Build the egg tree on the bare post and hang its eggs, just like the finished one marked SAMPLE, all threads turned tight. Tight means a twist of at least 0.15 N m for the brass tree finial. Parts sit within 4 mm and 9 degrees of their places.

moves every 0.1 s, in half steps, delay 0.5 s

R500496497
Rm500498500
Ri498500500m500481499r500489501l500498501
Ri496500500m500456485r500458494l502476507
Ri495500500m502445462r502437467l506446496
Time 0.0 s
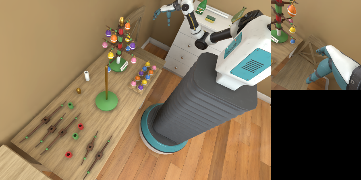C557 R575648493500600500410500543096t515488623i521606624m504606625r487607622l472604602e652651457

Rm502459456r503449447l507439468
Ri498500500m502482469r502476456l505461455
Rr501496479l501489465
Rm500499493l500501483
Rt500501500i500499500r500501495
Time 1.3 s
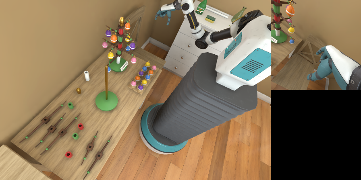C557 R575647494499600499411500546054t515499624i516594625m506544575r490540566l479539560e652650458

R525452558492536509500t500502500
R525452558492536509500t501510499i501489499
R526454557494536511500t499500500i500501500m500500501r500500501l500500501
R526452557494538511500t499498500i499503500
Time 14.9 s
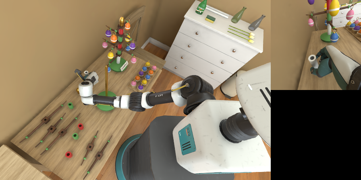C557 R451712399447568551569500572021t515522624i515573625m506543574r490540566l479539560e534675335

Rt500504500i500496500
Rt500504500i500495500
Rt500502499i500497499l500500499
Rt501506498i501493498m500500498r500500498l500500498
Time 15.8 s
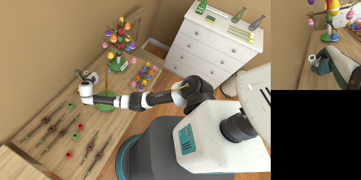C557 R451712399447568551569500572012t515528625i515566626m506543574r490540566l479539560e534675335

R492414473500488500500m500500497r500500497l500500498
R482416452500476500500
R474424435500466500500m500500497r500501497l500501498
R473424428499462501500
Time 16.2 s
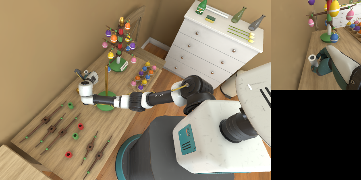C557 R450710399447568551569500572010t515529624i515565625m506544571r490540563l479539557e535675335

R475424426499460501500m500500497l500501498
R477424432500458500500r500501499
R482424438500458500500
R488418444500458500500i502489497m500501498r499501499l500501499
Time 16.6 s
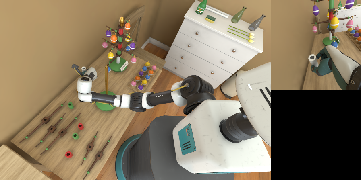C557 R448695394443569546563500578010t515529624i515565625m506544567r490540559l479540554e536676335

R495412449500458500500
R500408455501458499500
R507404462503458497500t500510497r500502499
R513396470503458497500
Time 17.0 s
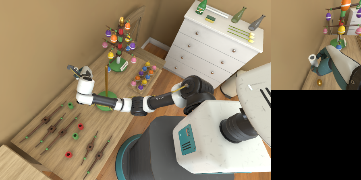C557 R441679378432569525536501593010t515529624i515565625m506544564r490541557l478541552e538678329

R520398480501460499500
R521404487503460500500
R519416494503458500500
R516426497503458500500
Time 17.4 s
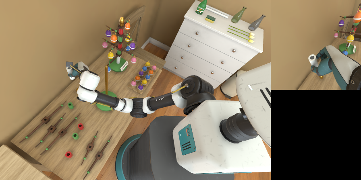C557 R440664368428569507511501599011t515529624i516565625m506545562r490542556l478542551e536677328

R514436501500458500500
R511444501500458500500
R508452503500458500500
R508456503500458500500
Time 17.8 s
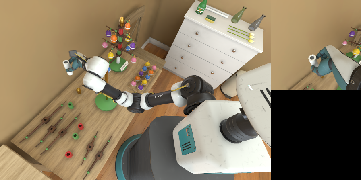C557 R443645363430570488482499598011t515529624i516565625m506545562r490543556l478542551e532673335

R507460505499458501500
R504462504497458500500
R502464506497458500500
R501466507496460501500
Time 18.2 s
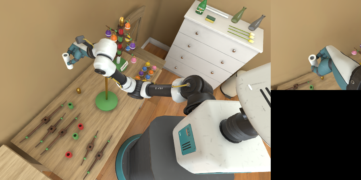C557 R445632363436570469454498589011t515529624i516565625m506545562r490543556l478542551e533666354

R501470507496460501500
R499470508496460501500t502510498
R497472508497458500500
R497474508497458500500
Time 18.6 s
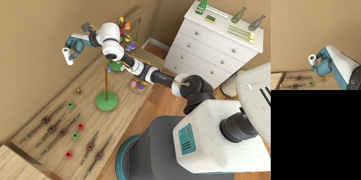C557 R447625363448571452430498572011t515529624i516565625m506545562r490543556l478542551e542654376

R497476505497458500500
R498478507497460500500
R498478507500462500500
R498480507500464500500
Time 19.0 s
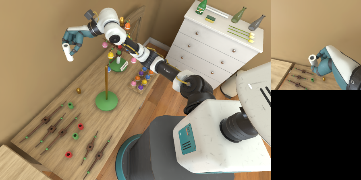C557 R448619364464570438413499549011t515529624i516565625m506545562r490543556l478542551e547641387

R500484503500470500500
R500488500499478499500
R501492499500488500500
hold
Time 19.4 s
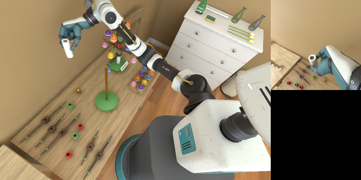C557 R448615366484569429402500522011t515529624i516565625m506545562r490543556l478542551e540636385

R503496497
R503496497500500500500
hold
B500501499
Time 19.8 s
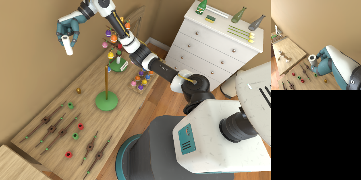C557 R448612367500568427400500500011t515529624i516565625m506545562r490543556l478542551e530631380

B497507491
B492519477
B487532462
B483542450
B481546445
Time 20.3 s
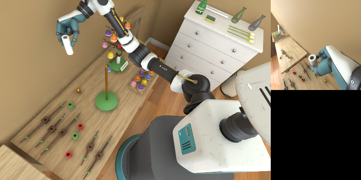C557 R448612367502568427400500498011t515529624i516565625m506545562r490543556l478542551e530631380

B481546445
B484540451
B488531462
B493519476
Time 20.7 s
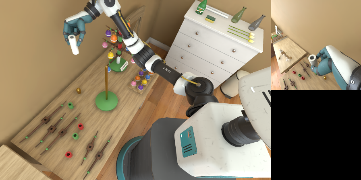C557 R456613370497568427400501504011t515529624i516565625m506545562r490543556l478542551e540631376

hold
hold
hold
hold
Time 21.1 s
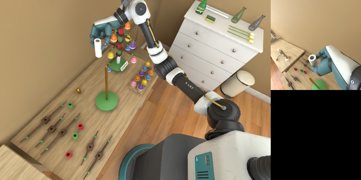C557 R482611367485569429402500520011t515529624i516565625m506545562r490543556l478542551e564631363

hold
hold
hold
hold
